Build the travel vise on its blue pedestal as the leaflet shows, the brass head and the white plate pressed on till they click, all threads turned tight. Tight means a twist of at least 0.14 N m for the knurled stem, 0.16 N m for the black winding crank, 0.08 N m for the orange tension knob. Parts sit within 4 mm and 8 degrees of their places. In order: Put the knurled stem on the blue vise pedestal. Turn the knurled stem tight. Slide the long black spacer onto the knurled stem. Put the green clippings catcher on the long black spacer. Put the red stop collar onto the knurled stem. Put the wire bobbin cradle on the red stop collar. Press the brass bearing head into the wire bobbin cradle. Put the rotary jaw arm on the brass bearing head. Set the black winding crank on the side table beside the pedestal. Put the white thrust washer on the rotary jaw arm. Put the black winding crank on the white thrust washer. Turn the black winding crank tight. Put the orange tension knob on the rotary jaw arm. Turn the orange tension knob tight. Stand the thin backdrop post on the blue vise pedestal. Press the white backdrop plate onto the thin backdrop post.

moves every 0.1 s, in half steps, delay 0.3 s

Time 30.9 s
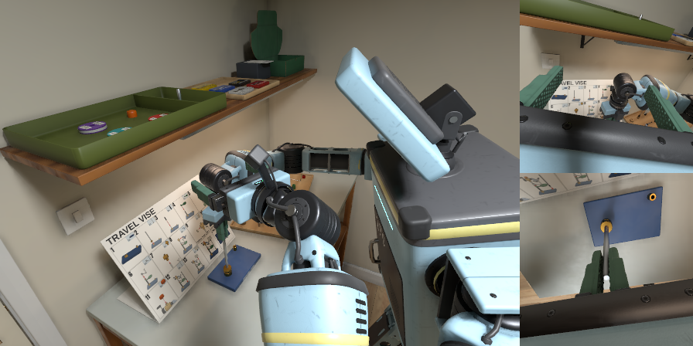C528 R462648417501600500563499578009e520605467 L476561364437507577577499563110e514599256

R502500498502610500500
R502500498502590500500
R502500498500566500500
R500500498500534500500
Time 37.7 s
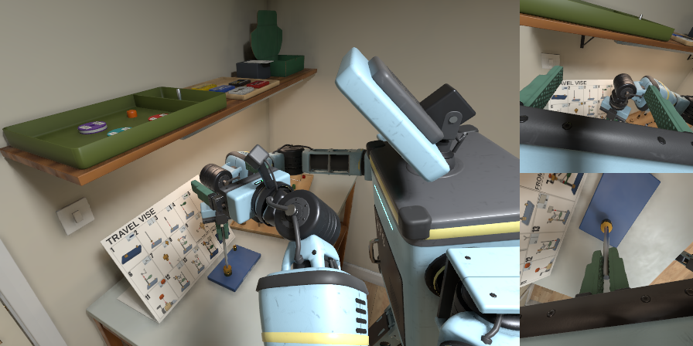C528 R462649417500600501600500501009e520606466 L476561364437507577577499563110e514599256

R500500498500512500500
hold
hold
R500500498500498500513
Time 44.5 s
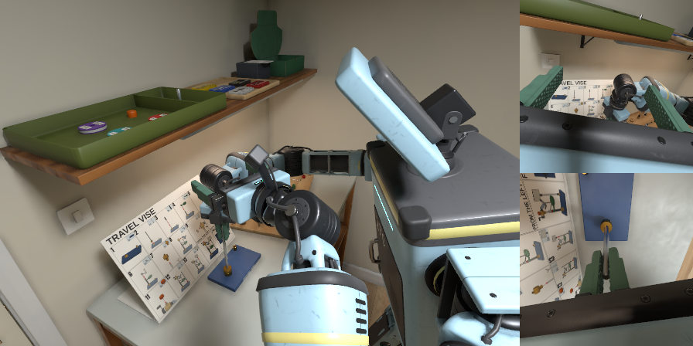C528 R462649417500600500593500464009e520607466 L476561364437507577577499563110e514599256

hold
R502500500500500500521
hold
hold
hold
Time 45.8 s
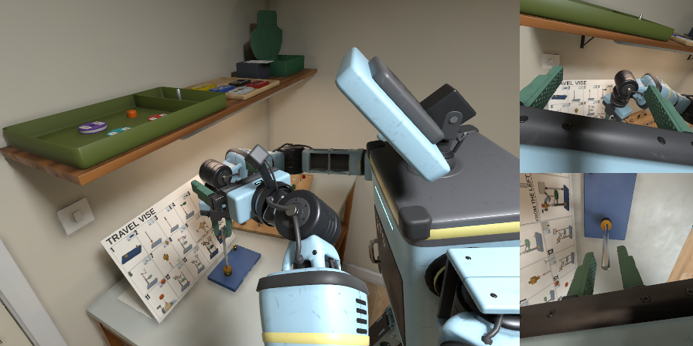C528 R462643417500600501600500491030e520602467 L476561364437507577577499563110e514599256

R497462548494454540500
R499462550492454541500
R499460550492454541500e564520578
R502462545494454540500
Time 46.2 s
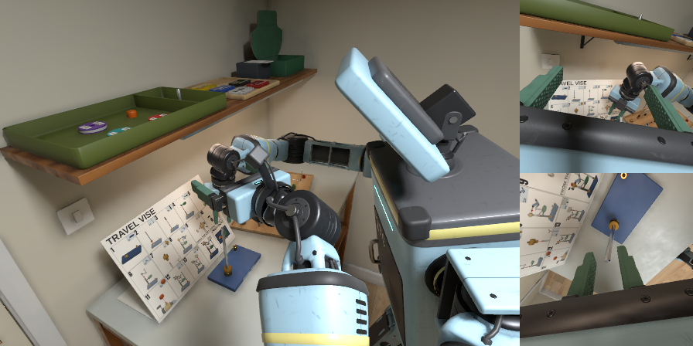C528 R462633424482598496593518533030e527598481 L476561364437507577578499563110e514599256

R505464535494452540512
R509468523495450538500
R514470512497450536500
R521476497499448532500
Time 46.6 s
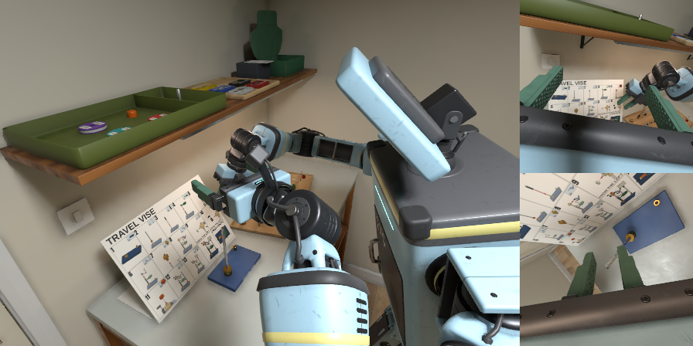C528 R462625434457588480566546560030e541602497 L476561364437507577578499563110e514599256

R527482482502444529500
R529494464506444527500
R531510454508444525500
R524530459508444525500
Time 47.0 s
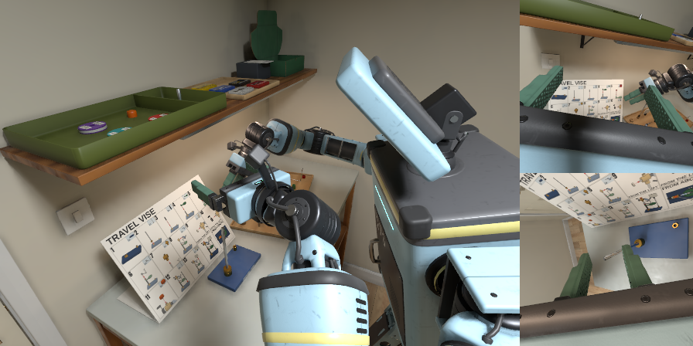C528 R466619436448575459524559577042e552605504 L476561364437507577578499563110e514599256

R515546468510444528500
R505566479510446530500
R496580485509448534500
R491592493509450536500
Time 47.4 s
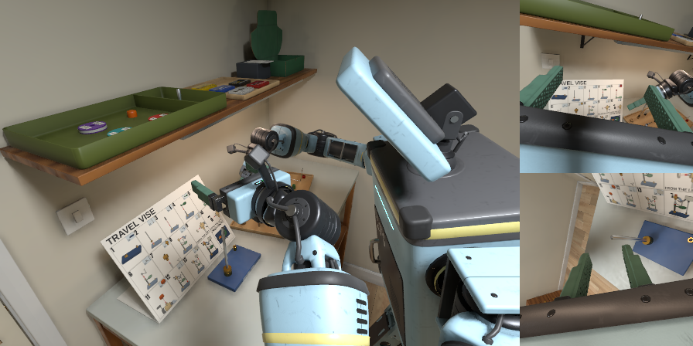C528 R472623427455568442478554581042e554611504 L476561364437507577577499563110e514599256

R486600498509450536500
R481608503509450538500
R479612505509450538500
R481610505509452538500
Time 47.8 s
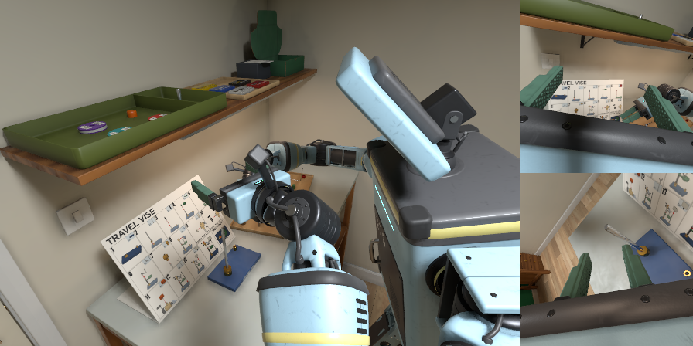C528 R471641424464562431436537567042e555622502 L476561364437507577577499563110e514599256

R483602506507456535500
R487582506506464527500
R489558505505476519500
R494530501503488510500
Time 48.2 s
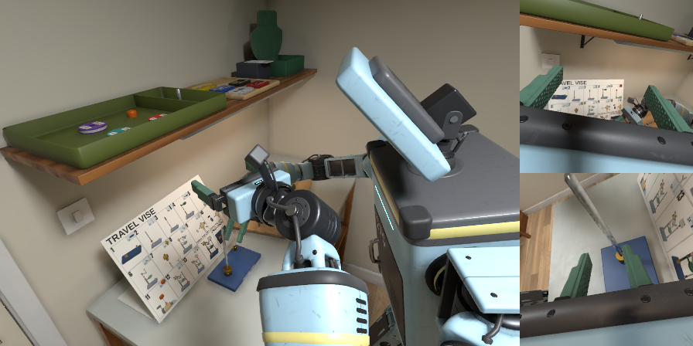C528 R467665425475558423409513539042e553635493 L476561364437507577577499563110e514599256

R500512500501496504500
hold
hold
R494512483
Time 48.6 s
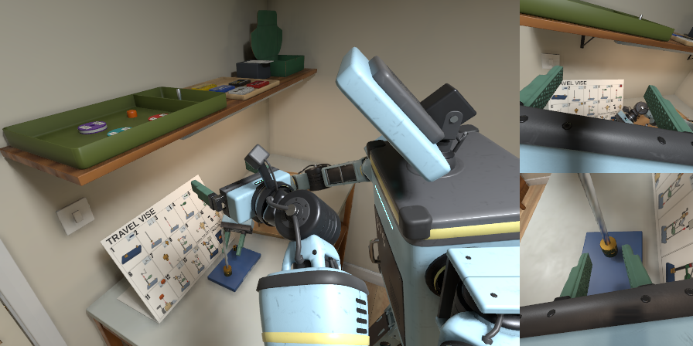C528 R465676425480557420403501524042e550638489 L476561364437507577577499563110e514599256

R489524466
R487526464
R488522468502500500500
R492520471
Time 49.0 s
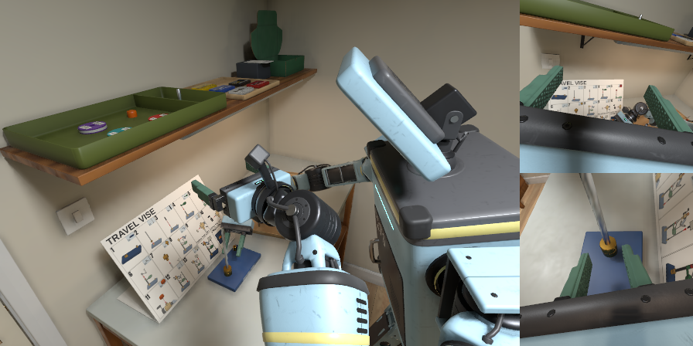C528 R464678423480557420403500524042e549640487 L476561364437507577577499563110e514599256

R494518475
R496512483
hold
hold
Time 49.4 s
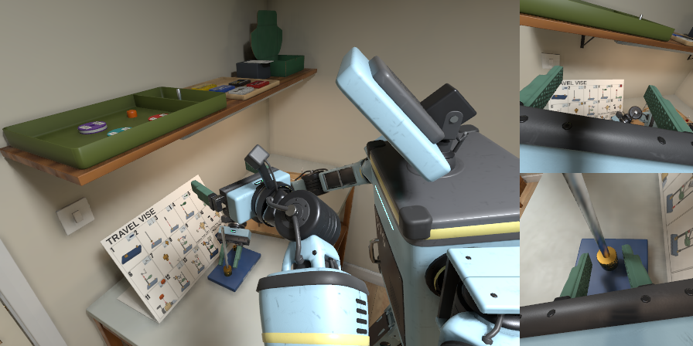C528 R462683416480558421403500524042e546642482 L476561364437507577577499563110e514599256

R500500500500500500460
R500500500500500500460
R500500500500500500462
hold
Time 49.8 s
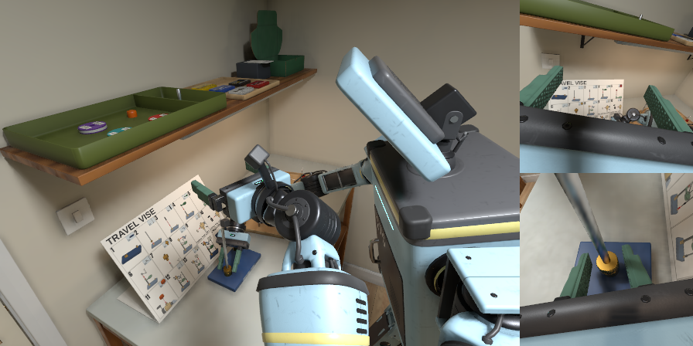C528 R462684415480558421403500524042e546642482 L476561364437507577577499563110e514599256

R500498500500502500500
R500500500500508500500
R500500500500516500500e514498518
R498500502500526500500
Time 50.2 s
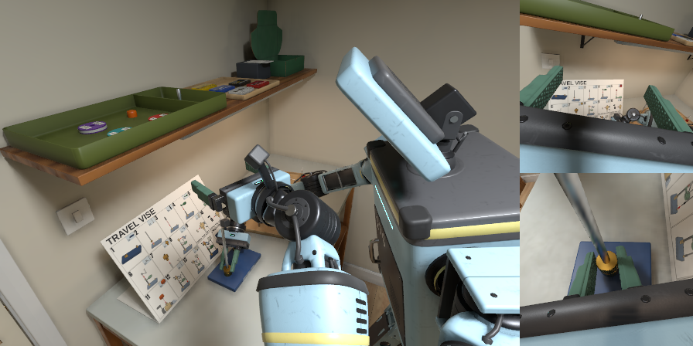C528 R462684415480558421403500525027e546642482 L476561364437507577577499563110e514599256

R498500502500534500500
R498500502500538500500
R498500502500538500500
R499500504498536500500
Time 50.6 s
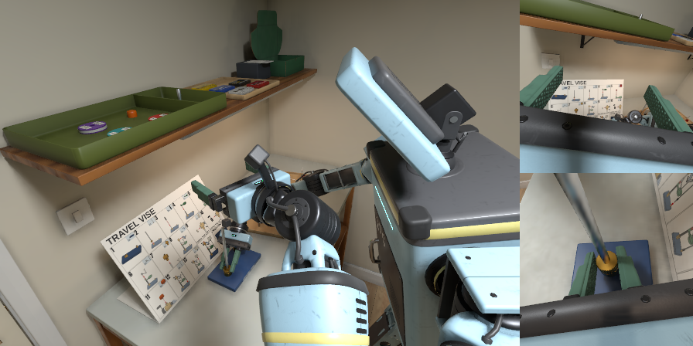C528 R461684415469558425408500538027e550642486 L476561364437507577577499563110e514599256

R500500502498536500500
R500500500498530500500
R500498500498522500500
hold
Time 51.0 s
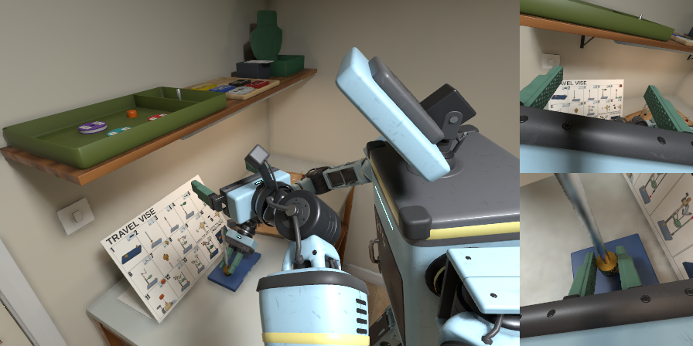C528 R461684415449558436422500562027e554641490 L476561364437507577577499563110e514599256

hold
hold
R502498500500504500515
hold
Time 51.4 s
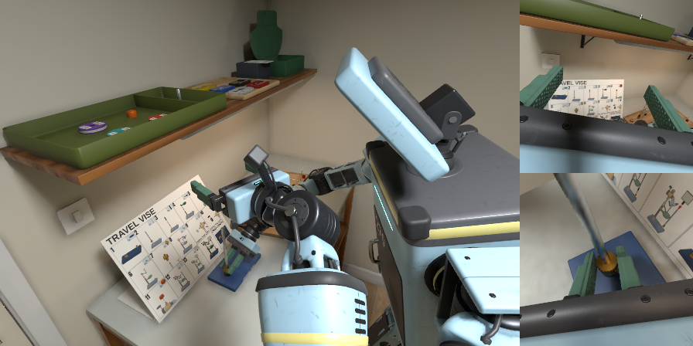C528 R460684415442558443430500571027e556642490 L475561364437507577577499563110e514599256

hold
hold
R507494509
R523480522e518480529
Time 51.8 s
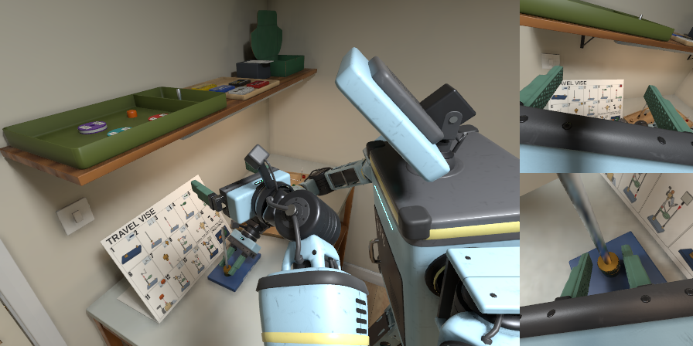C528 R461683415441557444431500572042e556643490 L476561364437507577577499563110e514599256

R532470531
R532470531
R523478522
hold
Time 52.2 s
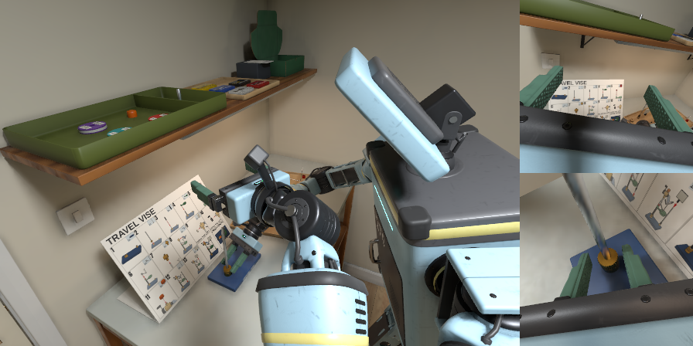C528 R464680419440558444431500573042e560639495 L476561364437507577578499563110e514599256

hold
hold
hold
Re503508496
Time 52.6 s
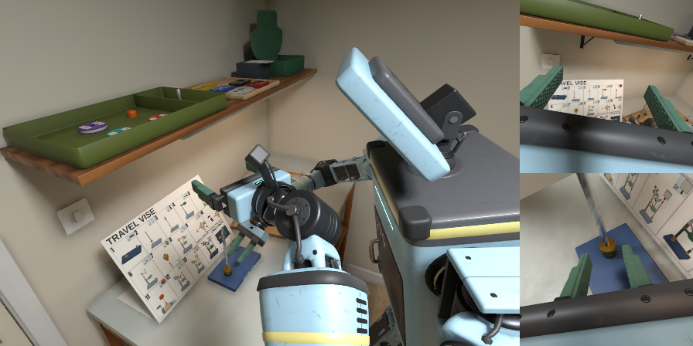C528 R468677422441558444431500573042e563637498 L476561364437507577577499563110e514599256

Re510524489
Re515538482
Re518542476
R500498500e516542472
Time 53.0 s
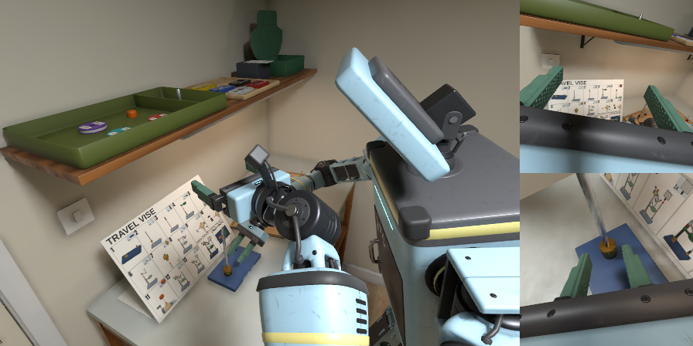C528 R468677422441558444431500573042e563640497 L476561364437507577577499563110e514599256

Re516544470
Re515546468
Re513544464
Re514542460
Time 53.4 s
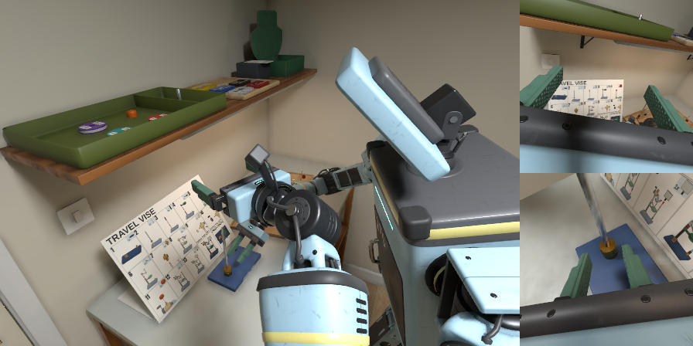C528 R468676422441558444431500572042e567649492 L476561364437506577577499563110e514599256

Re512542455
R500502500e509532465
Re502512484
hold
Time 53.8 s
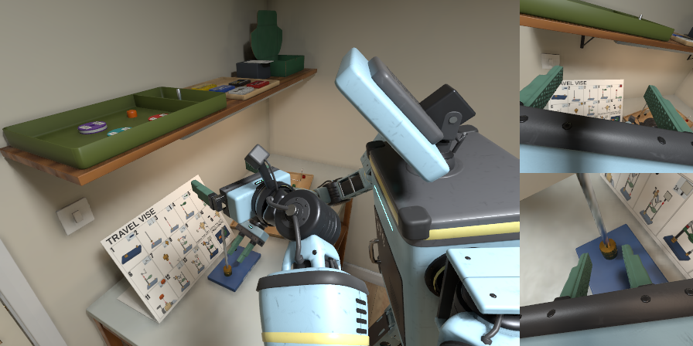C528 R468676422441558443431500572042e570658483 L476561364437507577577499563110e514599256

hold
R501502504500500500490
R510498526500506500500
R523496554500512498500
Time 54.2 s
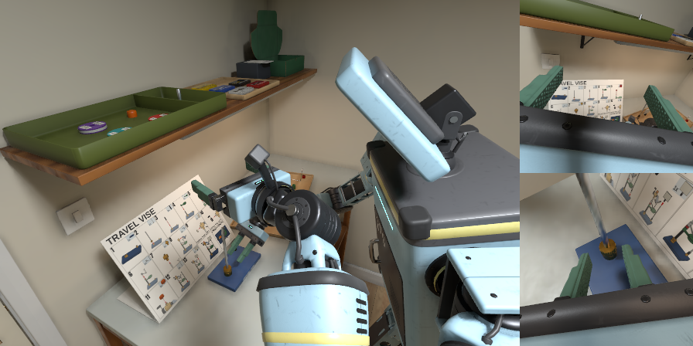C528 R468677422441558444431500572042e571660481 L476561364437507577577499563110e514599256

R534496584500520498500
R543494605500524498500
R550494614500526498500
R550494616500528498500
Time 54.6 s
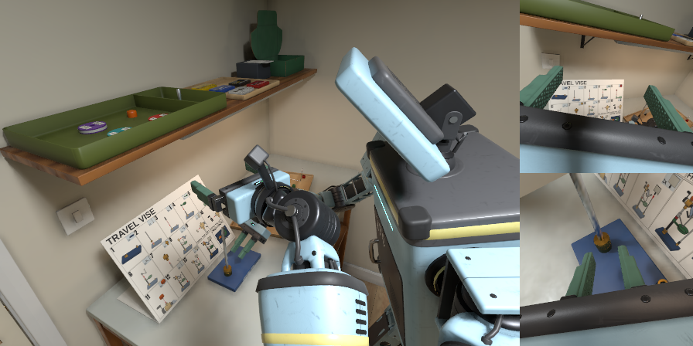C528 R471676430438558448436501577032e579658487 L476561364437507577577499563110e514599256

R550494618503528496500
R550494618503528496500e578458533
R550494618500528498500e577458527
R550494618500528498500e574458521
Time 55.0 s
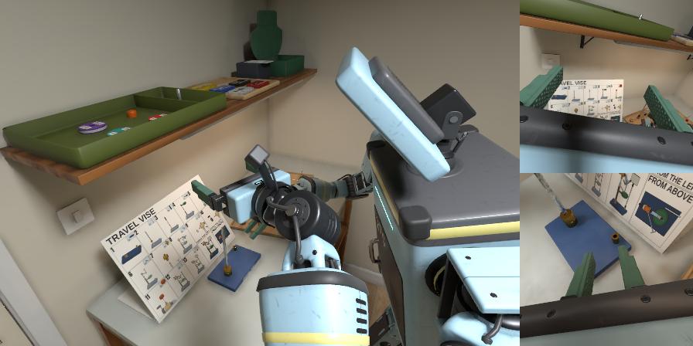C528 R482675456429560462453501588032e597650498 L476561364437507577578499563110e514599256

R550494618501528496500e567462514
R550494618501528496500
R551496621503528496500
R549494620502528498500
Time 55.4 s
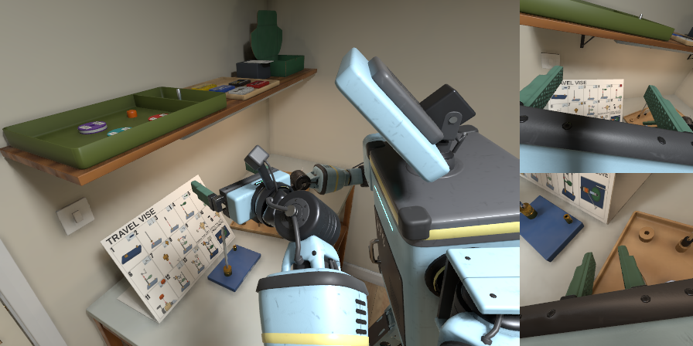C528 R494673482424561478473501596032e614640503 L476561364437507577578499563110e514599256

R548496614500528498500
R544496601500524498500
R535498580502518498500
R523500554502512498500
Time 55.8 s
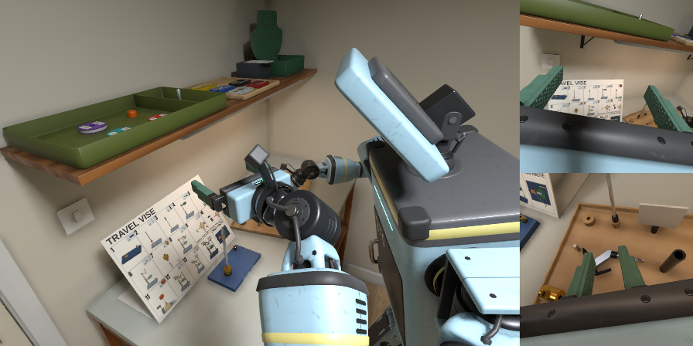C528 R505672508423563494493501600032e625637501 L476561364437507577578499563110e514599256

R512500528500508498500
hold
hold
hold
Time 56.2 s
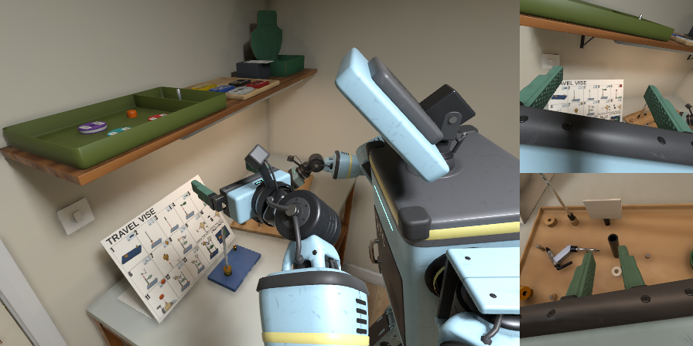C528 R512671523423564504505500600032e628637500 L476561364437507577577499563110e514599256

R480518501
R461534504
R459536506
R465530505
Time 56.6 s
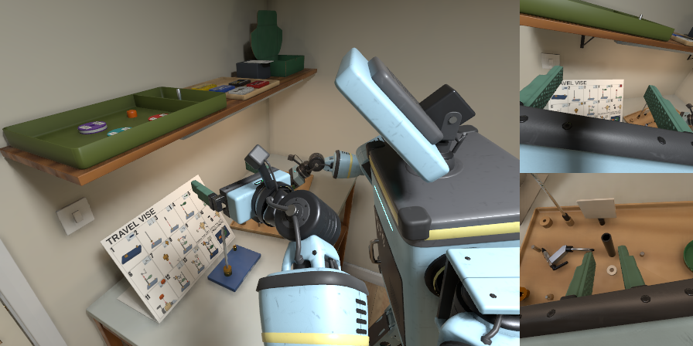C528 R510672524423564505506500600032e627637500 L476561364437507577577499563110e514599256

R471526502
R473522502
R484514502
hold
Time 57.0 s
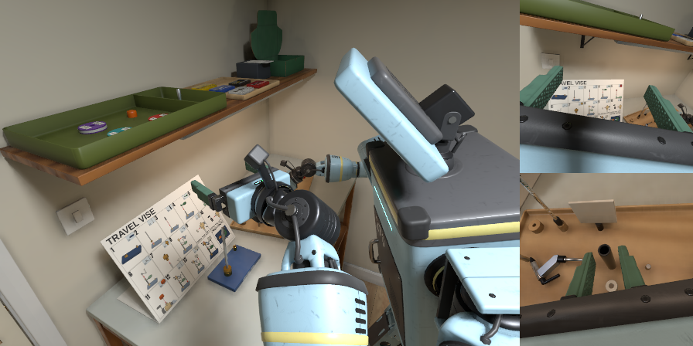C528 R502680525424564505506500600032e619639503 L476561364437507577577499563110e514599256

hold
R502500498500500500468
R500500500
hold
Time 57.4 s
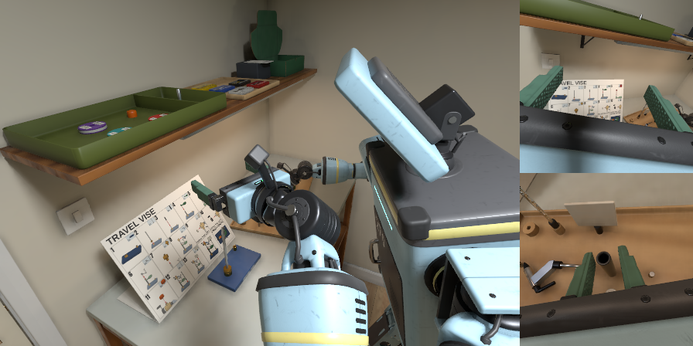C528 R500681525424564505506500600032e616639503 L476561364437507577577499563110e514599256

hold
hold
hold
R500478500
R500456498
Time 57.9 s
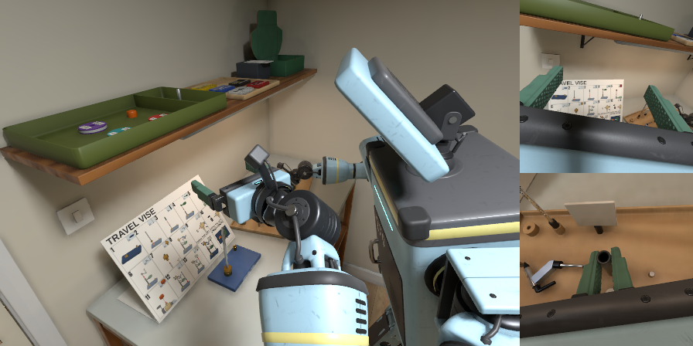C528 R500681525424564505506500600015e616639503 L476561364437507577577499563110e514599256

R500442498
R500438500
R500444500
R500458500
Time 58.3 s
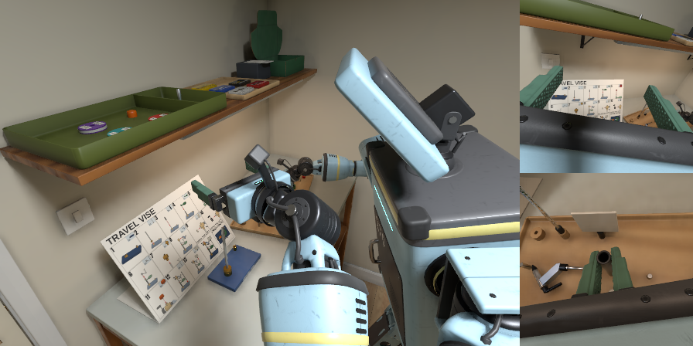C528 R500673525423564505506500600015e617637504 L476561364437507577577499563110e514599256

R500478500
hold
hold
R493492477500496500500
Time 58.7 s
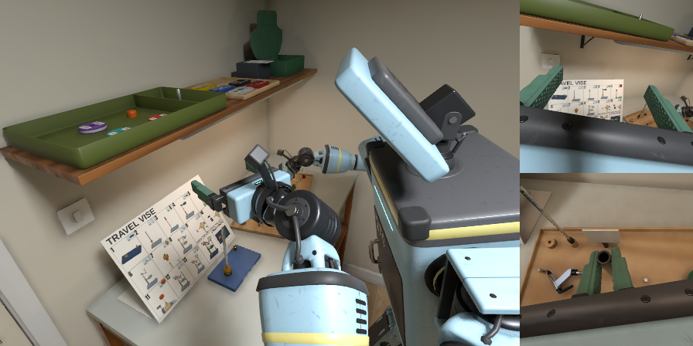C528 R500664525424564505506500600015e617633506 L476561364437507577577499563110e514599256

R487482450500492500500
R479474420500490500500
R474468397500486500500e476484513
R472464387500484500500
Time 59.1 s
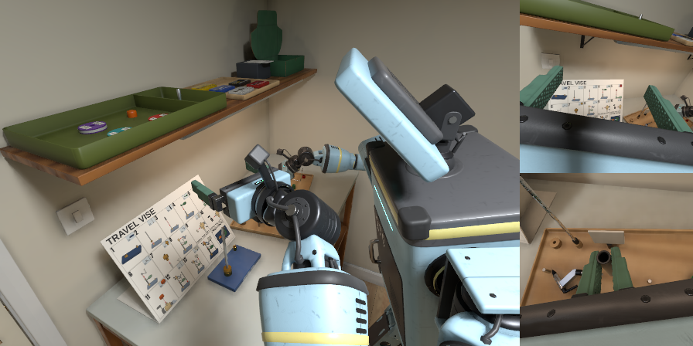C528 R499662520423564503503500600015e617633506 L476561364437507577577499563110e514599256

R470462383498482500500
R470462383498482500500
R472462385500482500500
R472462385500482500500
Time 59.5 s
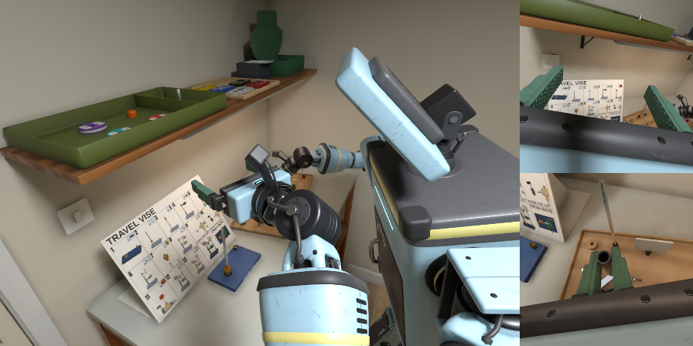C528 R492654496424564494492500600015e610630509 L476561364437507577577499563110e514599256

R472462383498482500500
R470462383498484500500
R470462385500484502500
R470460385500482502500
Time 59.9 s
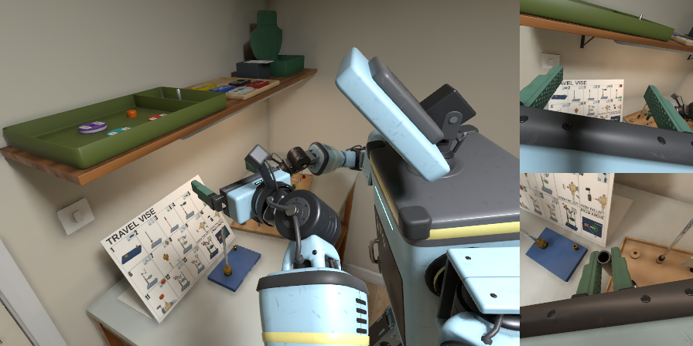C528 R486646470425565484479500598015e594631510 L476561364437507577577499563110e514599256

R470460383498482500500
R470460383498484500500
R470462385500484500500
R472462385500482500500
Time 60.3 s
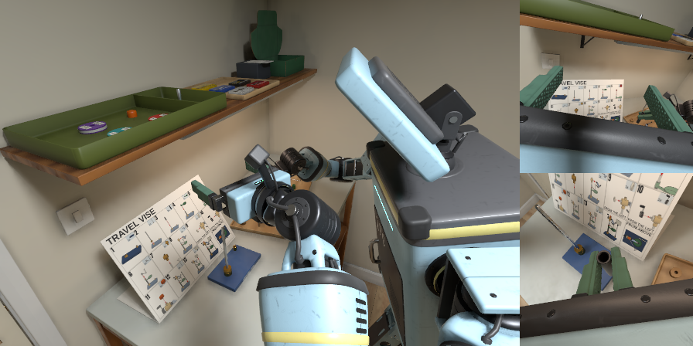C528 R479638444428564474467501594015e571640501 L476561364437507577577499563110e514599256

R472462387500482500500
R475464395498484500500
R479470408498488502500
R484478431500490502500
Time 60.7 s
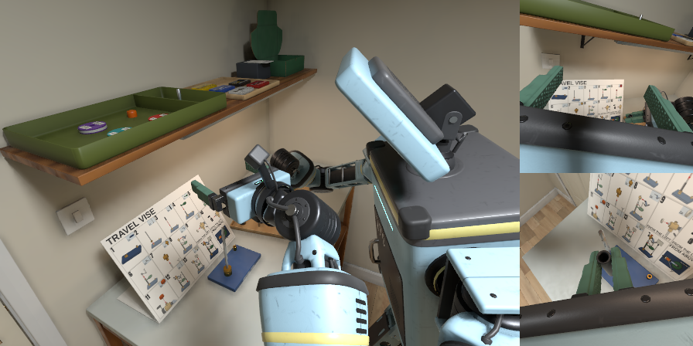C528 R472629419432564465455501589015e548640486 L476561364437507577577499563110e514599256

R490484456500494500500
R495492479
hold
hold
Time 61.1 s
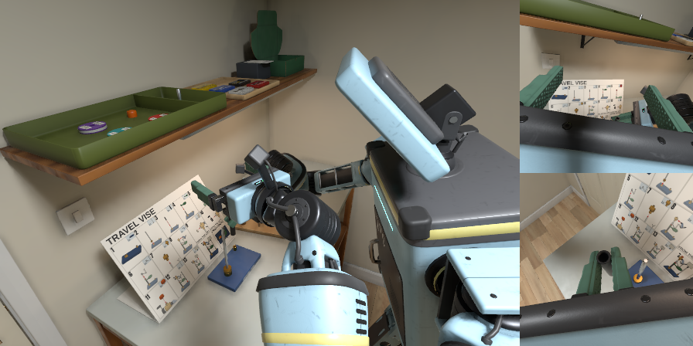C528 R469624403435564460449501586015e537638475 L476561364437507577577499563110e514599256

hold
R489500519
R476502537
R471502546500500502500
R471502548
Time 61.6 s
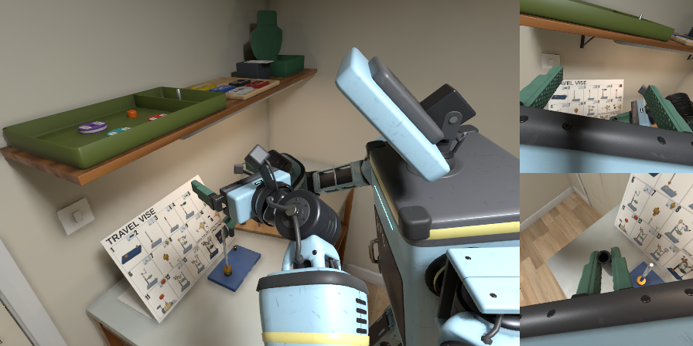C528 R468624402435564460448501586015e537637475 L476561364437507577577499563110e514599256

R474502543
R477502535502500500500
R487504518
R497508506
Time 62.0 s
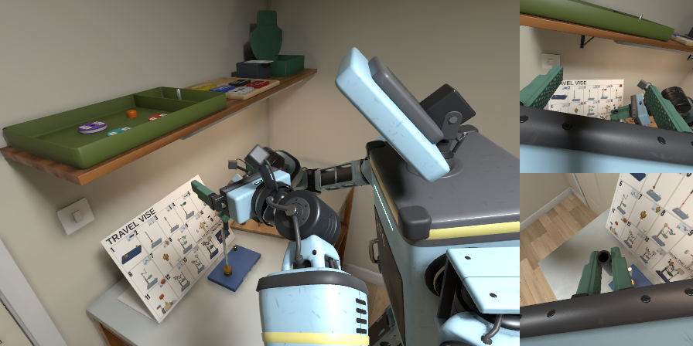C528 R462624412434564460449501586015e540636480 L476561364437507577577499563110e514599256

R500512500
R500516500
R500518500
R500516500
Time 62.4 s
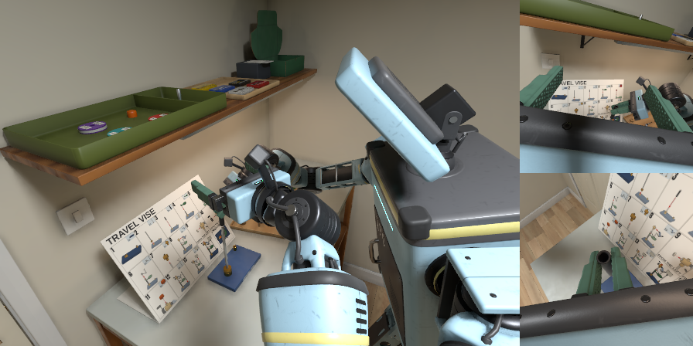C528 R460626416434564460448500586015e541637481 L476561364437507577577499563110e514599256

R500508500
R502504500500500500500
hold
hold
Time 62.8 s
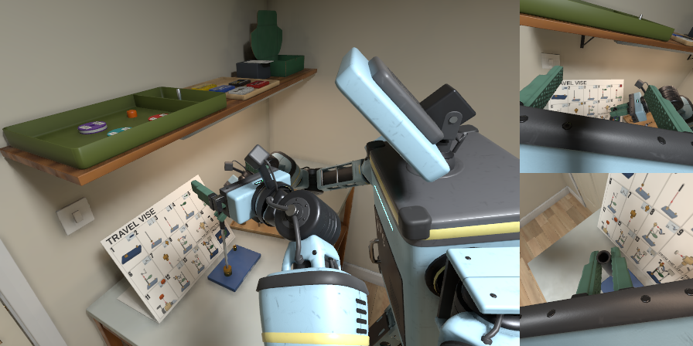C528 R460629416434564460448500586015e542638481 L476561364437507577577499563110e514599256

R500530500
R500562500
R500586500
R500596500
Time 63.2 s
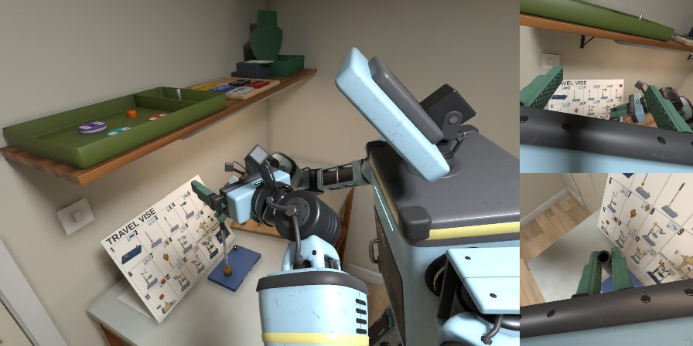C528 R460630416434563460448500586015e543639481 L476561364437507577577499563110e514599256

R500604500
R500602500
R500590500
R500574500
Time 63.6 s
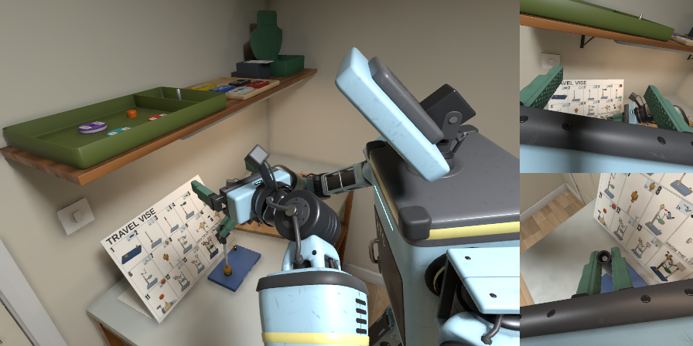C528 R460649416434564460448500586015e551648481 L476561364437507577577499563110e514599256

R500554500
R500536500
R500520500
hold
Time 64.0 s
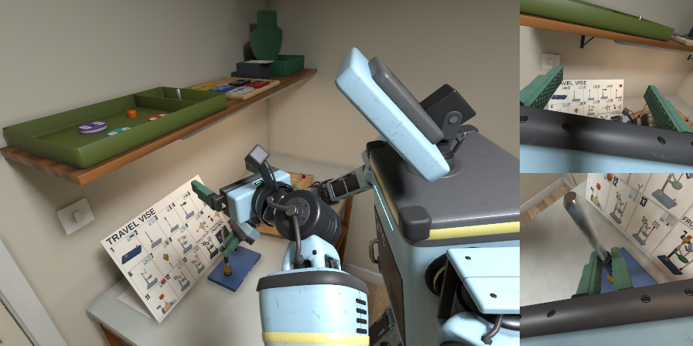C528 R460668416434564460448500586015e557654480 L476561364437507577577499563110e514599256

hold
R500502500
R500504500
hold
hold
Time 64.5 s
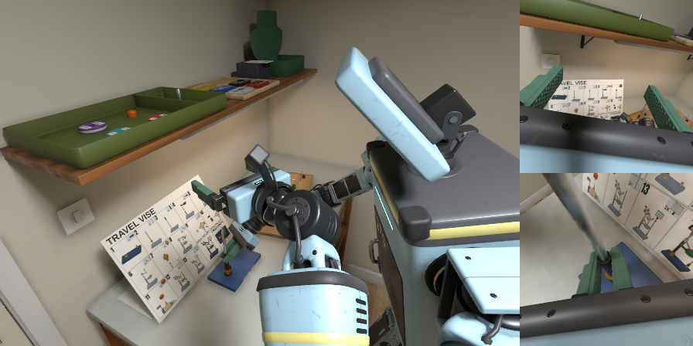C528 R460671416434564460448500586015e558655479 L476561364437507577577499563110e514599256

R500502500500500500517
hold
hold
hold
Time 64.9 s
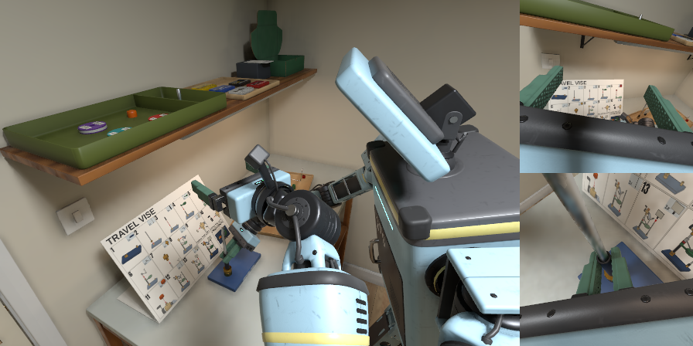C528 R460672416434564460448500586017e558655479 L476561364437507577577499563110e514599256

R504496503
R519482511
R532470519
R535466521
